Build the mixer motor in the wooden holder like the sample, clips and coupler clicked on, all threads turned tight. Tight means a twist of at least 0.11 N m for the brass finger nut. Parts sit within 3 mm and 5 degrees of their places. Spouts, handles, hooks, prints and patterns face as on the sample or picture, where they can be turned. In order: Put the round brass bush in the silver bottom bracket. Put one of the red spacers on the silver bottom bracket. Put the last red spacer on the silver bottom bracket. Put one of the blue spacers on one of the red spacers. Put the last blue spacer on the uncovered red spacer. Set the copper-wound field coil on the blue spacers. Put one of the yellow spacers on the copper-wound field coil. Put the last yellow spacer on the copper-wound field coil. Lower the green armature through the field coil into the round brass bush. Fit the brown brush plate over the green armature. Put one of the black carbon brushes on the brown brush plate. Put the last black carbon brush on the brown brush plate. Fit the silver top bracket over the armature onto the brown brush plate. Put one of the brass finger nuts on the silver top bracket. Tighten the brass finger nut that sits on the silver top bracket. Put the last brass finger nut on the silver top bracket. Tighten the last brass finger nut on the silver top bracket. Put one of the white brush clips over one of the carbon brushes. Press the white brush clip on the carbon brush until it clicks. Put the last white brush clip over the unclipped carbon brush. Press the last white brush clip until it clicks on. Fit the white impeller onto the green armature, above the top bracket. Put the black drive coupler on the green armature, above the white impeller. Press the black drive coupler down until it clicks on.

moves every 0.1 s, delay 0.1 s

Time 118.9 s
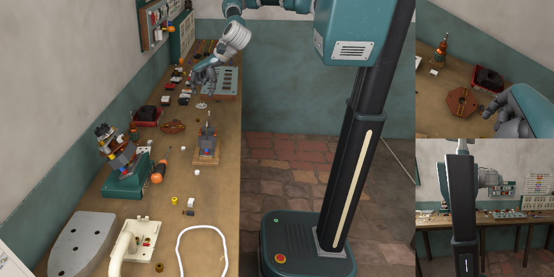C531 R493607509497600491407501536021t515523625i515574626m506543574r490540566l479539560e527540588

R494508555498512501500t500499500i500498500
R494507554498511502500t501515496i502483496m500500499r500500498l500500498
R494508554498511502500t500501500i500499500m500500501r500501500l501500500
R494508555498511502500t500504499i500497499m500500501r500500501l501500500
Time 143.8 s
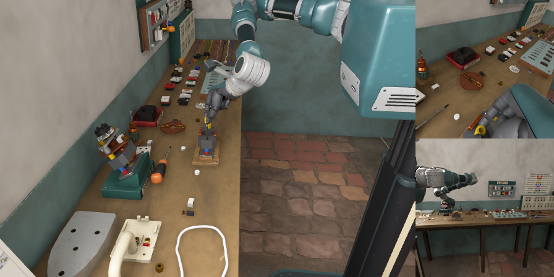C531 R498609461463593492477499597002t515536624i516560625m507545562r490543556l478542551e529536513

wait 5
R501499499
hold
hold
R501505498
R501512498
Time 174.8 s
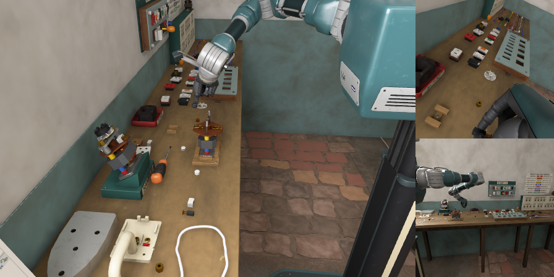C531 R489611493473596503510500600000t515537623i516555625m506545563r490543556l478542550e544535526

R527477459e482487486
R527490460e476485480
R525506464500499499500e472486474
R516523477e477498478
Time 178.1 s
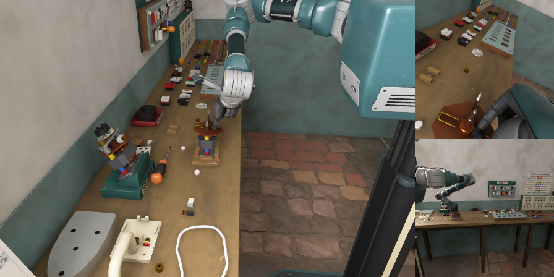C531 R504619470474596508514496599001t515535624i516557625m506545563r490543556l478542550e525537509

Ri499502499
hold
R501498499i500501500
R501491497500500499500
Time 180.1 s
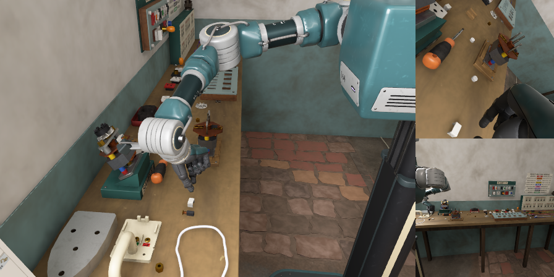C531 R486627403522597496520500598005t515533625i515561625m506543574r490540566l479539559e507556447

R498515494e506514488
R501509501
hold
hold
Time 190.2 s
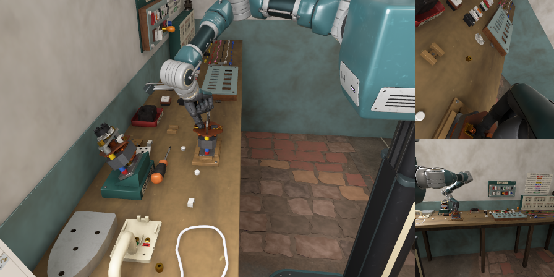C531 R492619472526597495519500598000t515535624i516553626m506545563r490543556l478542551e521532503

hold
Rt500499500i500502501
Rt500499500i499504501
Rt500499500i499505501
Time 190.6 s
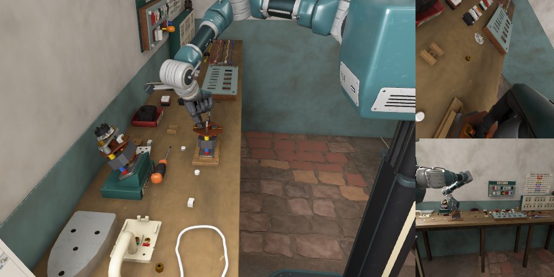C531 R492619472526597495519500598002t515532625i517552626m506545563r490543556l478542551e521532503

Rt500494499i498513499m500499504r500498503l501498502
Rt500495499i499510499m500498507r500497504l500499502
Rt500498500i499506499m500499507r500498506l500498506
R501498500t500501500m500500503l500500504
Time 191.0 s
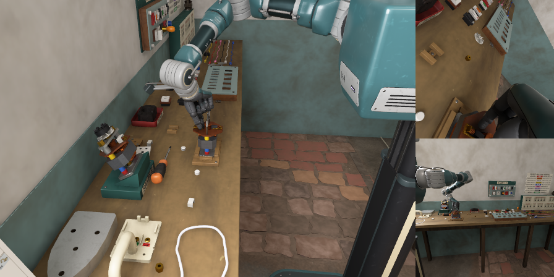C531 R492619472526597495519500598010t515528624i515562626m507543567r490541559l478541552e521532503

R501491501i500501500m500500502l500500502
R501485506500499500500m500500502r500500502l500500502
R503485523500496502500r500500502
R505490541501494504500t500498500i500503500m500500502r500500502
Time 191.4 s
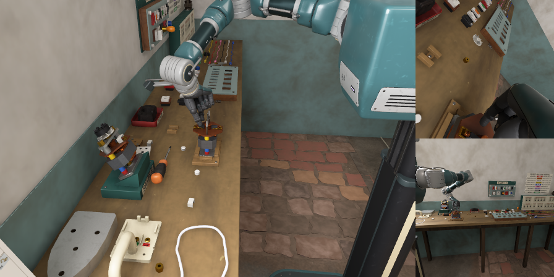C531 R492616473526596495519500598010t515529624i515564626m507543571r490540563l478540557e522530504

R506496551501493505500t500493500i500508500m500500502r500500502l501500501e531491533
R506499554501492505500t501490500i500510500l501500501e534492532
R505501554501492505500e537499532
R505501553500492505500t500496500l500499501e542510533
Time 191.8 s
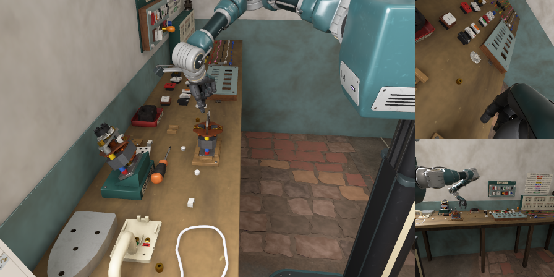C531 R494613494520598498509500600020t515523624i515571626m507543574r490540565l479540558e535526518

R506501553500492505500e546517532
R507502554500492505500e548517528
R506502554500492506500e549517524
R506501554501492506500e547516519
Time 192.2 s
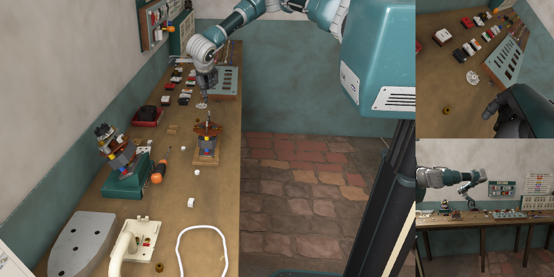C531 R496614518513599499496501600025t515519624i515575626m507543574r490540566l478539559e554531531

R506501555501492505500
R505501554500492505500
R505501554499492506500
R506501554499492506500
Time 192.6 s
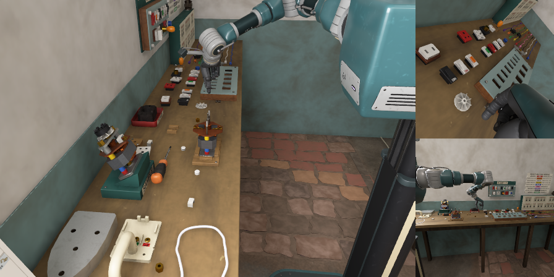C531 R498615542505600500484500599026t515519624i515575626m507543574r490540566l478539559e574536538

R506501554499492505500
R505501555500492505500
R505501555499492506500
R505501554499492506500
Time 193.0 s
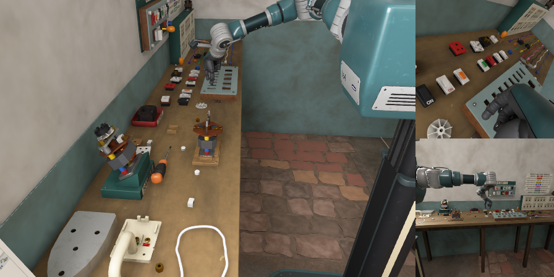C531 R500616566498600499472500596026t515519624i515575626m507543574r490540566l478539559e586539540

R505501554499493506500
R505501553498493505500
R504501550498493505500
R503500544499494505500
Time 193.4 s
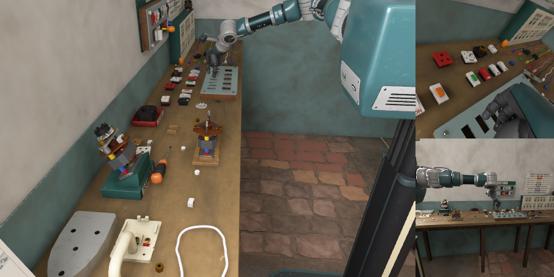C531 R503617590492600496461501592026t515519624i515575626m507543574r490540566l478539559e589540540

R502498531500495504500
R501497519
R501498508500499501500
hold
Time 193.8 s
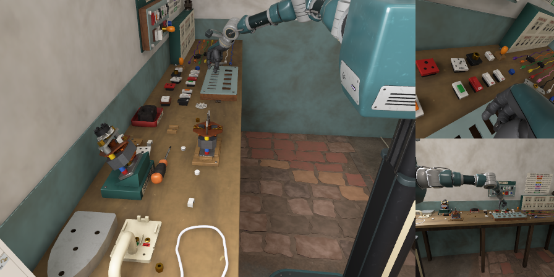C531 R503617605487599494455500589026t515519624i515575626m507543574r490540566l478539559e584540539

hold
hold
hold
hold
R501499496
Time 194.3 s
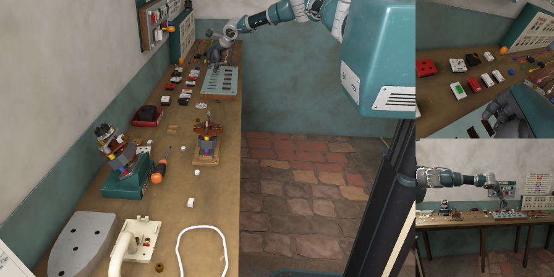C531 R503617606487599494454500589026t515519624i515575626m507543574r490540566l478539559e583540539

hold
hold
R501498497
hold
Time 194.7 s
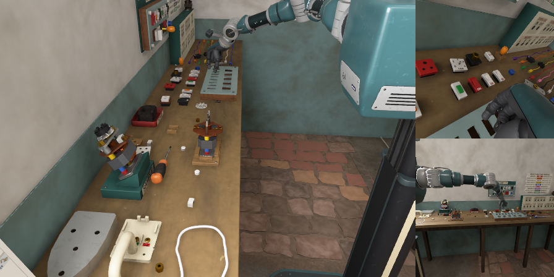C531 R503618606487599494454500589026t515519624i515575626m507543574r490540566l478539559e583540539

hold
B500498500
B500493500
B500487500
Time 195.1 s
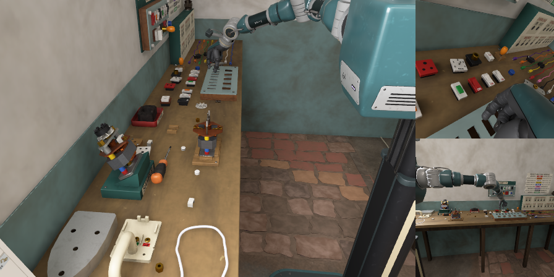C531 R503617606487599494455500589026t515519624i515575626m507543574r490540566l478539559e583540540

B500482500
B500478500
B500474500
B500470500
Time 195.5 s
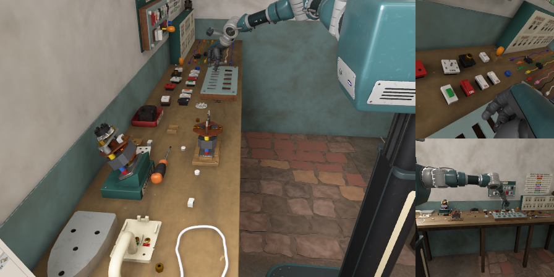C531 R504618614487599494455500589026t515519624i515575626m507543574r490540566l478539559e584540547

B500466500
B500463500
B500461500
B501458499
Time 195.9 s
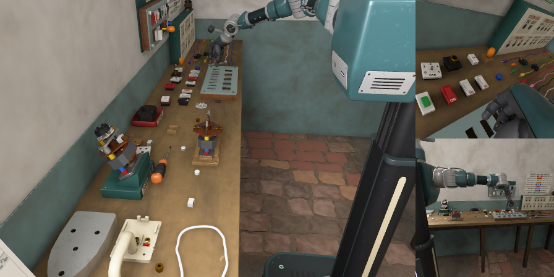C531 R506617629487599494455500589026t515519624i515575626m507543574r490540566l478539559e585540561

B501456499
B500455500
B500454500
B500454500
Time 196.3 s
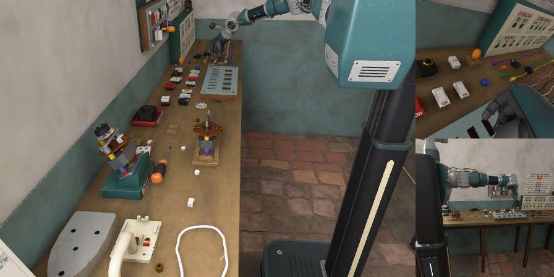C531 R507618648487599494455500589026t515519624i515575626m507543574r490540566l478539559e587540579

B500454500
B500456500
B500457500
B500459500
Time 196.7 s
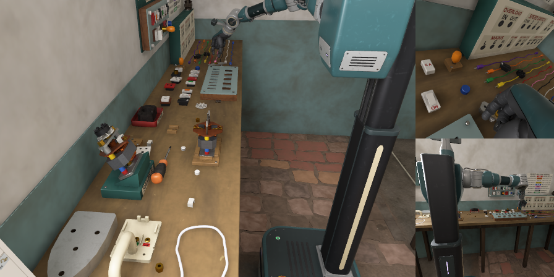C531 R509618668487599494455500589026t515519624i515575626m507543574r490540566l478539559e589540599

B500461500
B500464500
B500468500
B500470499
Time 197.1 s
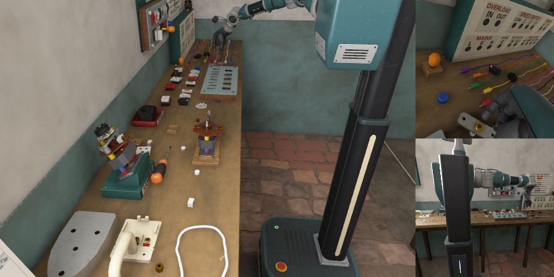C531 R511616682487599494455499589026t515519624i515575626m507543574r490540566l478539559e591540616

B500471500
B500476500
B500484500
B500491500
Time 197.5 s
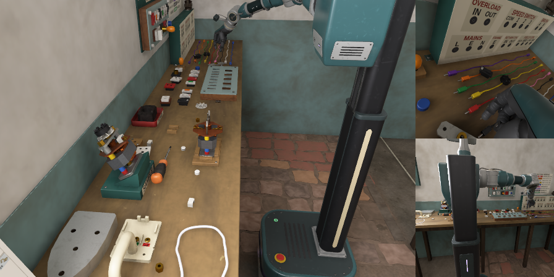C531 R513618695487599494455500589026t515519624i515575626m507543574r490540566l478539559e590541627

B500497500
hold
hold
hold
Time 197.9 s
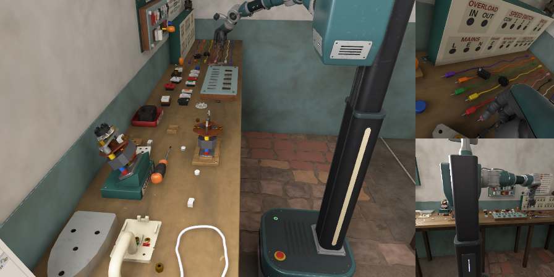C531 R513616695487599494455499589026t515519624i515575626m507543574r490540566l478539559e591541630

R500504505
hold
R500503505
hold
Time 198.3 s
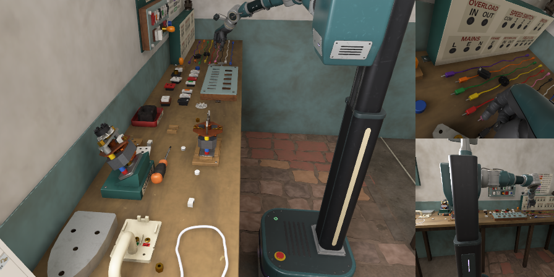C531 R513617695487599494455499589026t515519624i515575626m507543574r490540566l478539559e590541630

R500503504
R500503504
hold
R500504504
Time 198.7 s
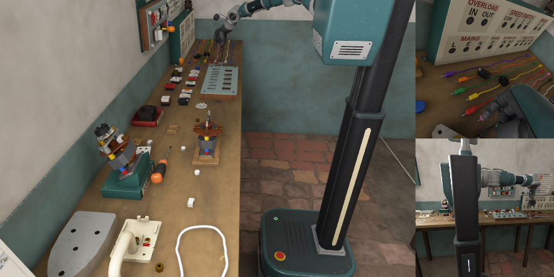C531 R513617696487599494455499589026t515519624i515575626m507543574r490540566l478539559e589541630

R500508503
R500511503
R499512504
R499513504
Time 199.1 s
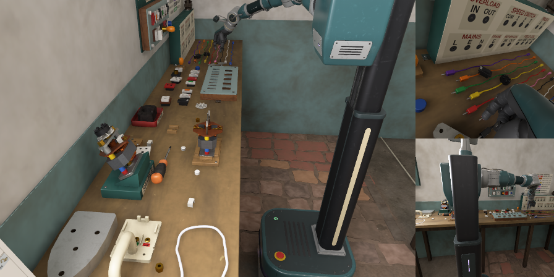C531 R512619695487599494455499589026t515519624i515575626m507543574r490540566l478539559e589542630

R499513504
R499513504
R499513504
R499513504
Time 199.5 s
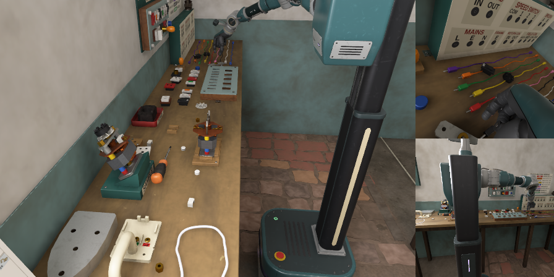C531 R512624695487599494455499589026t515519624i515575626m507543574r490540566l478539559e586543629

R498513504
R498513504
R499512504
R499509504
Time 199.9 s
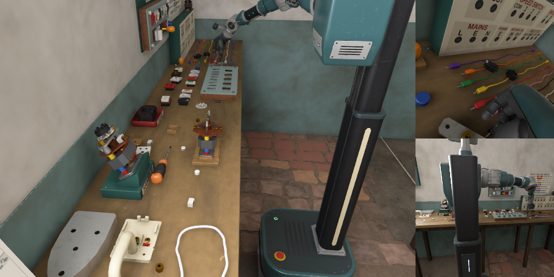C531 R511628695487599494455499589026t515519624i515575626m507543574r490540566l478539559e583545629

R499505505
hold
hold
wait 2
R499510505
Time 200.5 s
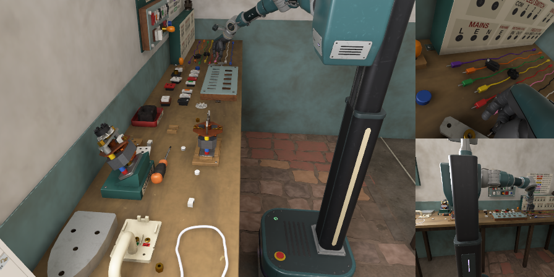C531 R511629695487599494455499589026t515519624i515575626m507543574r490540566l478539559e583546628

R498516504
R497519504
R497519505t500504500i500496500
R497518505i500495499
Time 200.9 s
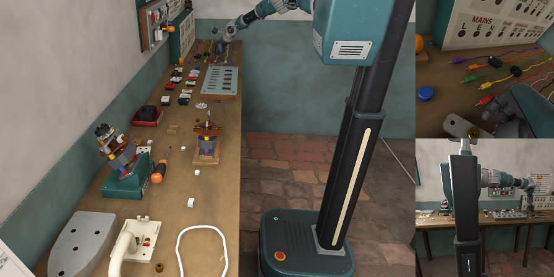C531 R511634695487599494455499589026t515519624i515575626m507543574r490540566l478539559e580549628

R498515505t501511498i501489498m500500498r500500498l501501498
R499510505t500502500i500498500m500501501r500500501l501500500
R499505506t500507499i500493499m500501499r500500499l500500499
Rt499496501i499504501m499500502r500500501l500500501
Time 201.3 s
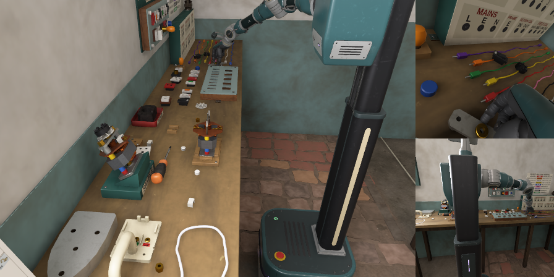C531 R510638694487599494455499589015t516526623i516567625m507543573r490540565l479539558e577552626

Rt500497501i500502501
Rt501505499i501495499m499500500
Rt501516496i502484496m500500497r500500497l500500498
Rt502522494i503479493
Rm501500497l501500497
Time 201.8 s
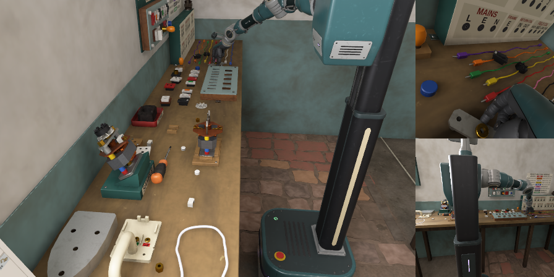C531 R510639694487599494455499589013t515527624i516566625m506543573r490540565l479539559e577553626

Ri502481494m500500497r500500497l501501498
Rm500500497l501501498
Rm500500497r500500497l500500498
Rm500500497r500500497l500500498
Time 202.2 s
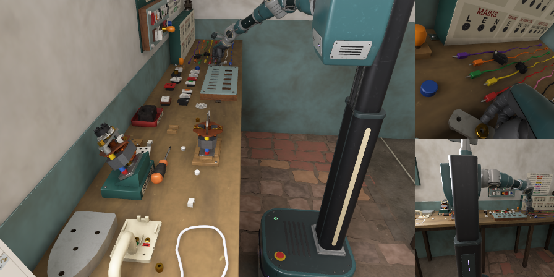C531 R510639694487599494455499589012t515528624i516565625m506543569r490540561l479540555e577553626

hold
Rm500500497r500501497l500501498
R500498506
R500490506500500500500
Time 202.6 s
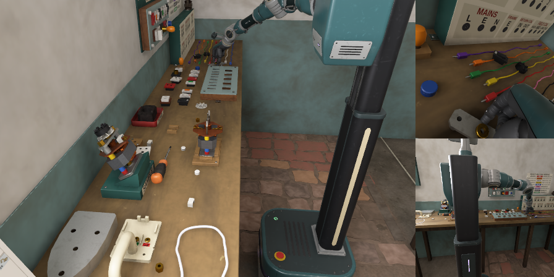C531 R510639694487599494455499589012t515528624i515565625m506543566r491540558l479540553e577553626

R500478503m500501498r499501499l500501499
R500465497500499500500
R500463484499497500500
R499470466499495500500r500502499l500500499
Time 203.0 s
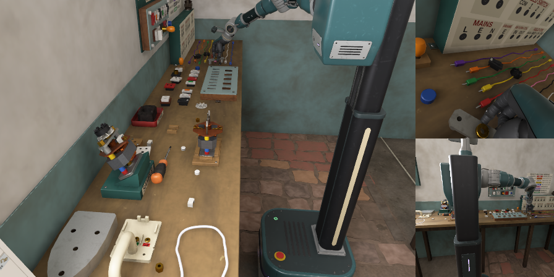C531 R510629693487599495454499589012t515528624i515565625m506544563r490542556l478542552e583545629

R498481454499494500500
R497489450499493500500
R497494448499492500500
R497496447500492500500
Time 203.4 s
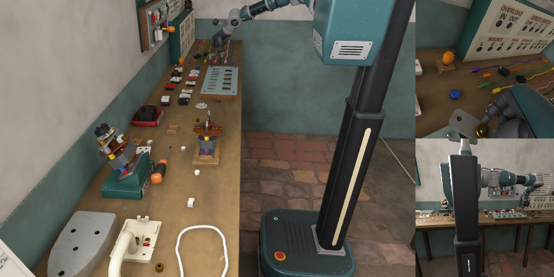C531 R509619674488599493447500585012t515528624i515565625m506544563r490543556l478542551e599540630

R498496447500493500500
R498496447499493500500
R498496447499493500500
R498497447499493500500
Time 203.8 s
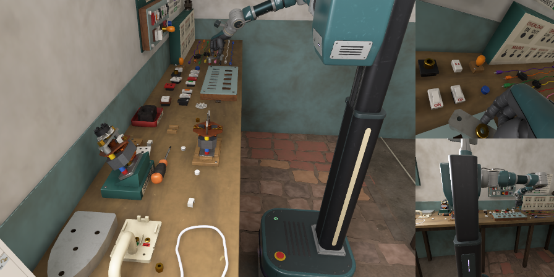C531 R508616651488599492439499579012t515528624i515565625m506544563r490543556l478542551e606540630

R498496447499493500500
R498496448499492500500
R498496448499492500500
R498496447499493499500
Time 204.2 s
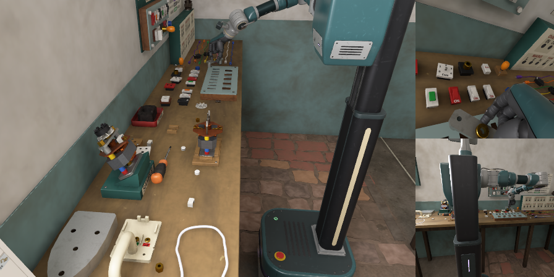C531 R506614627489599490431499572012t515528624i515565625m506544563r490543556l478542551e607540630

R498496446500493499500
R498496447500493500500
R498496447499493500500t501519494m500501500
R499496447499493500500
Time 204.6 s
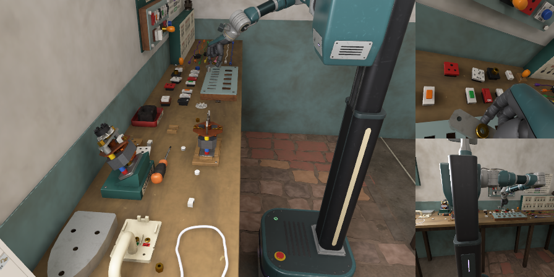C531 R505612603490599490423499564012t515528624i515565625m506544563r490543556l478542551e600540630

R498496447499493500500
R498495447499493500500
R498495447500493500500
R498495448500493500500
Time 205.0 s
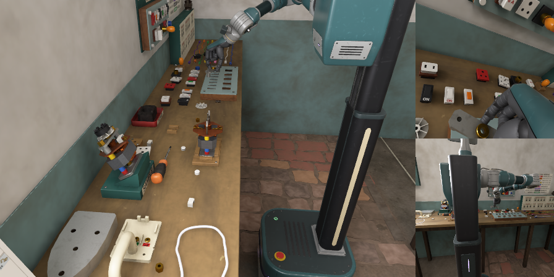C531 R504609580492599488417500556013t515528624i515565625m506545563r490543556l478542551e588541630

R498496447500493500500
R499496447499493500500
R498495447499493500500
R499495448500493499500
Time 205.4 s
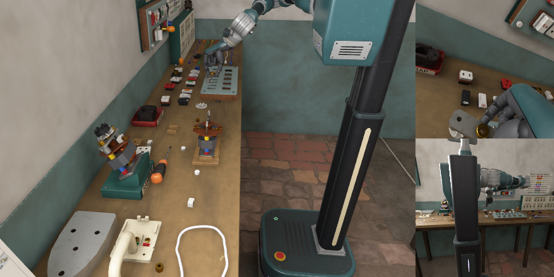C531 R502607556493599487412499547012t515528624i515565625m506545563r490543556l478542551e569544625

R499496447500493500500
R498496447499493500500
R498495448499493500500
R498495448500493500500
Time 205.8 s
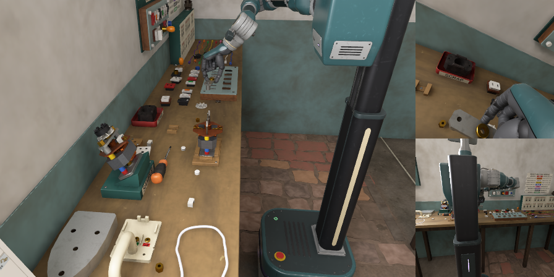C531 R501605533494599487407500538012t515528624i515565625m506545563r490543556l478542551e548546613

R498495447500493500500
R498495447500492500500
R499495447499492500500
R499495448499493500500
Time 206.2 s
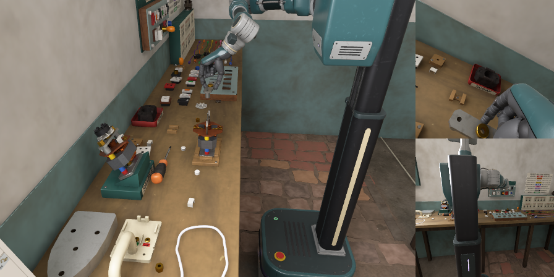C531 R500603509496599486404500528012t515528624i515565625m506545563r490543556l478542551e531548595

R498495448500493501500
R498495447500493501500
R499497450499494500500
R499500455499494500500
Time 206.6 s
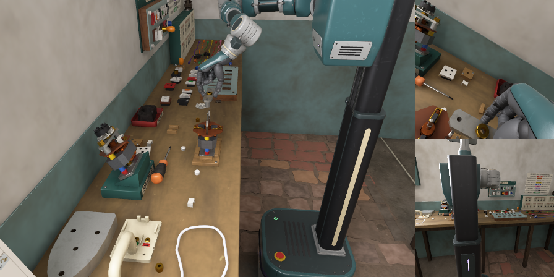C531 R498600486498599486401500517012t515528624i515565625m506545563r490543556l478542551e520548574

R499505468
R500511485500498501500
R501511497e493459472
Re493457477
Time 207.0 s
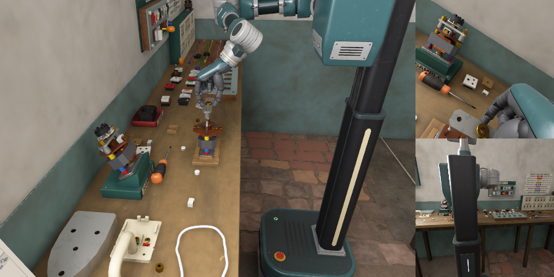C531 R498602471498599486401500511012t515528624i515565625m506545563r490543556l478542551e516549561

hold
hold
R500500502
hold
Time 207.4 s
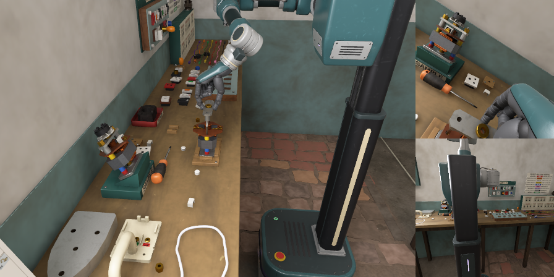C531 R498604471498599486401500511012t515528624i515565625m506545563r490543556l478542551e515538559

hold
R501501503
R501501505
hold
R501501503
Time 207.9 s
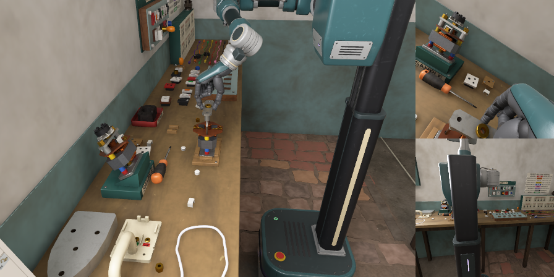C531 R498604471498599486401500511012t515528624i515565625m506545563r490543556l478542551e515538560

hold
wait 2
R500501500
R500502498499500502500
R501504498
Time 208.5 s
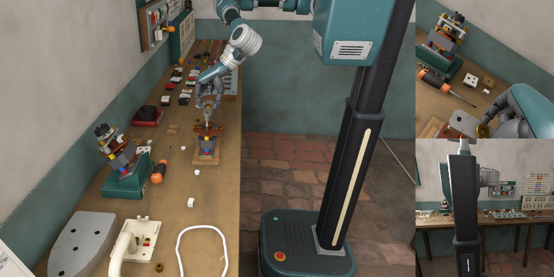C531 R497604471498599486401500511012t515528624i515565625m506545563r490543556l478542551e515538560

R501506500
R501507502
R501506502
R501506502
